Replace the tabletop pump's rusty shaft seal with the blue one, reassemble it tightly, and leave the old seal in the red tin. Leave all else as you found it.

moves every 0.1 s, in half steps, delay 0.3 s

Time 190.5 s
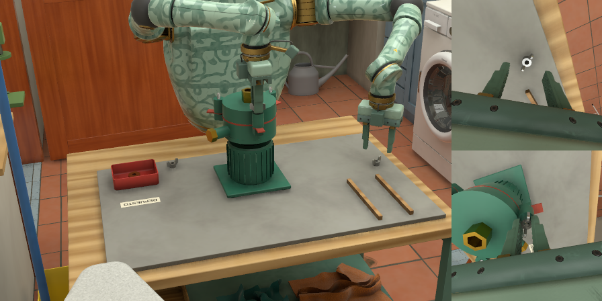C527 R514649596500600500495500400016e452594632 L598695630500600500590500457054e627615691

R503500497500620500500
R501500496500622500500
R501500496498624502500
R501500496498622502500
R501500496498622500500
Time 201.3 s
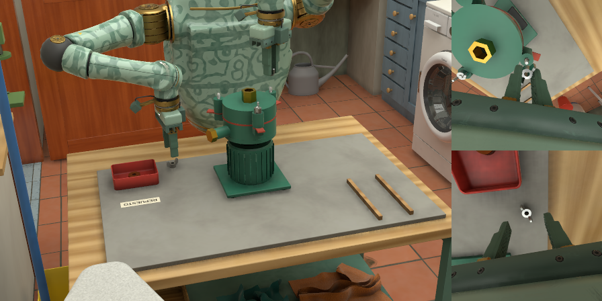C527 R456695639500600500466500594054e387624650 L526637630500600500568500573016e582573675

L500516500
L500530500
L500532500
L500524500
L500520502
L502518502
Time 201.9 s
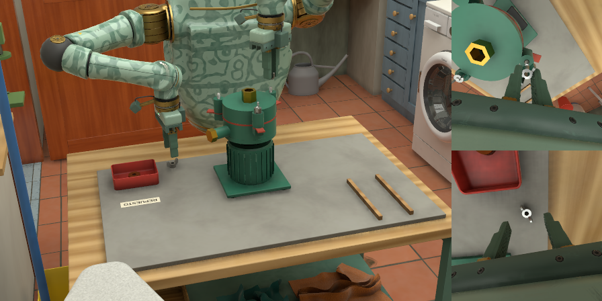C527 R456695639500600500466500594054e387624650 L526641629500600500568500573016e582575673

L502512502
hold
hold
hold
L500498500
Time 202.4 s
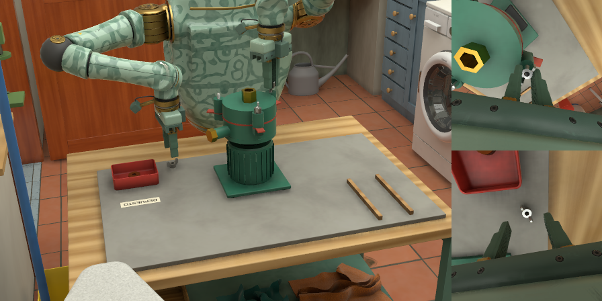C527 R456695639500600500466500594054e387624650 L526646630500600500568500573016e583577672

hold
L500506502
L500512502500508500500
L500508502500550500500
L500502502500596500500
L500500502500616500500
L500500502500620500500
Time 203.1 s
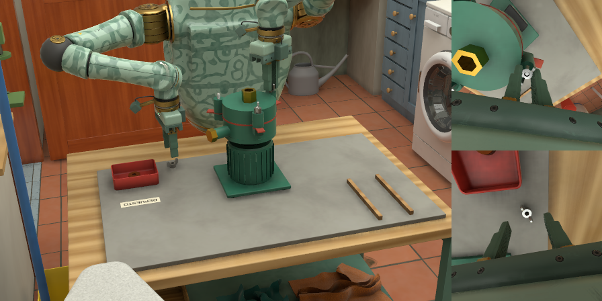C527 R456695639500600500466500594054e387624650 L526647629500600500573500568016e583577672

L500500502502620500500
L501500504502620500500
L501500504500618500500
L502500502500622502500
L502500502502622502500
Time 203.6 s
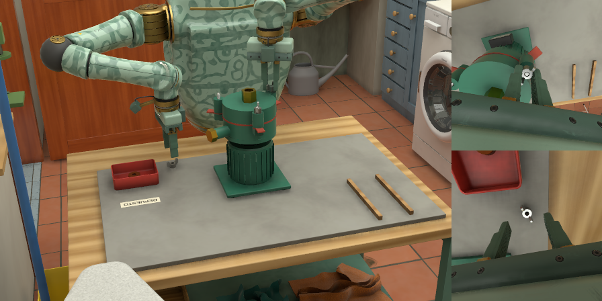C527 R456695639500600500466500594054e387624650 L526648629500600500591500459016e588592665

L502498502500620500500
L502498502500620500500e499556485
L502498502500620500500
L502498502500620502500
L502498500500620502500
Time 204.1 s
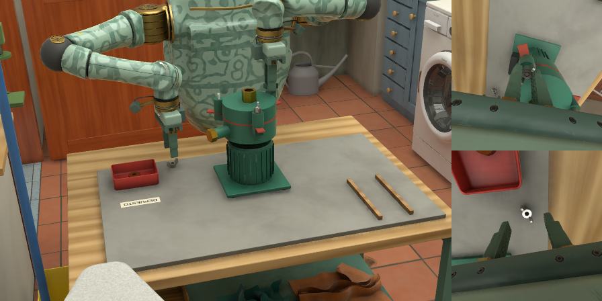C527 R456695639500600500466500594054e387624650 L526648629501600500502500400016e589606661

L502498500500618500500e495524495
L502498500500618500500e500504500
L502498500500618502500e500498500
L502498500500620502500e500502500
L500498500500620500500e500500500
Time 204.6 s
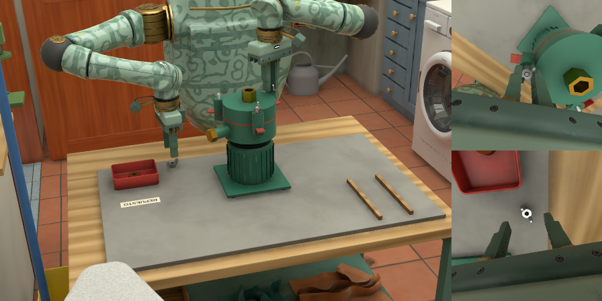C527 R456695639500600500466500594054e387624650 L526648630501600500411500454016e588614659

L500498500500620500500e500500500
L500498500500618502500e500498500
L500498500500616502500e502498500
L498498500500598502500e500496500
L498496500500574500500
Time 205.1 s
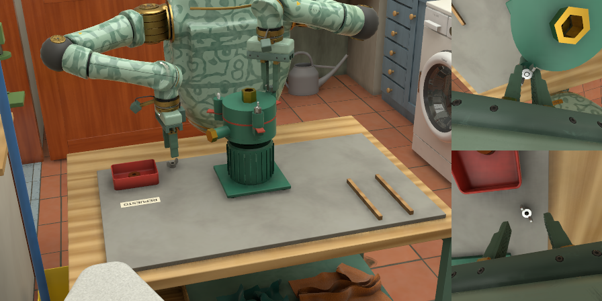C527 R456695639500600500466500594054e387624650 L526648630501600500420501560016e588615659

L498496500500542500500
hold
L498496502500502502500
hold
hold
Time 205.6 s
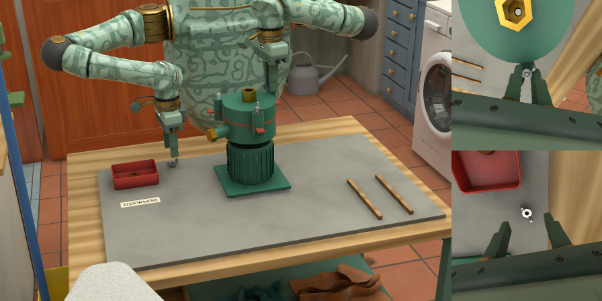C527 R456695639500600500466500594054e387624650 L526648629501600499464501593016e587615659

L498496502500500500532
hold
hold
hold
L500500500500490500500
L500500500500452500500
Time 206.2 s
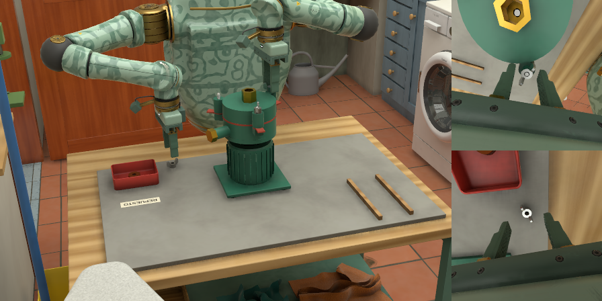C527 R456695639500600500466500594054e387624650 L526647629501600499465501594048e587615659

L500500502500412500500
L502500502500390500500
L502498502500386500500
L500498500500388500500
L500498500500388500500
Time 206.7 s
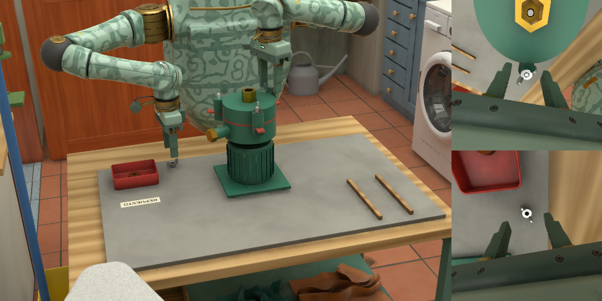C527 R456695639500600500466500594054e387624650 L526648629501600500436501577048e588611660

L500498500500388498500
L502498502500388498500
L500498502498388500500
L500498500498386500500
L500500500500386500500
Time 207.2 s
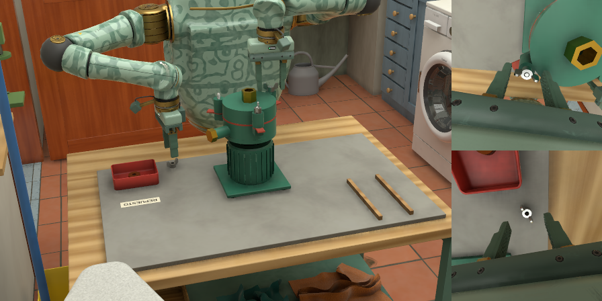C527 R456695639500600500466500594054e387624650 L526648629500600500402500481048e589598663

L500500502500388500500
L502498502500388498500
L502498502500388498500
L500498500500390500500
L500498500500388500500e482468517
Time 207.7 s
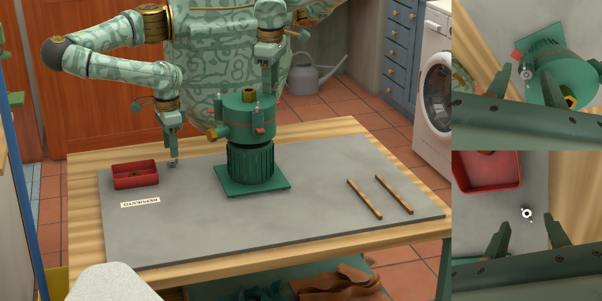C527 R456695639500600500466500594054e387624650 L526648630500600500479500402048e585583669

L500498500500386500500e490482510
L500498500500388500500e498496502
L502498500500388500500e502500500
L502500502500394500500e502502498
L500500502500424498500e500502498
